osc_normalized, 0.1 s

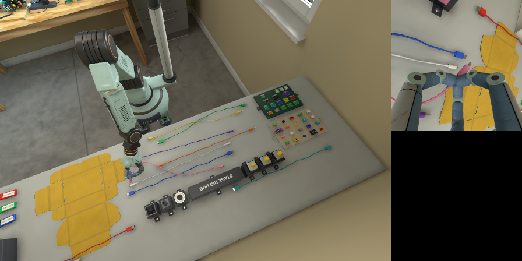R 414 -163 91, 44 -37 -82, -24 -93 29, 0, tips 0 -8 134, 6 3 131, -7 6 134. Base. Camera 742 89 1019, -42 13 -90, 38 92 -4

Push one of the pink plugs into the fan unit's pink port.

[0.048, 0.060, -0.026, -0.003, 0.000, 0.113, 0.98, 0.000, 0.000, 0.000, 0.000, 0.000, 0.000, 0.000, 0.000, 0.000, 0.000, 0.000, 0.000]
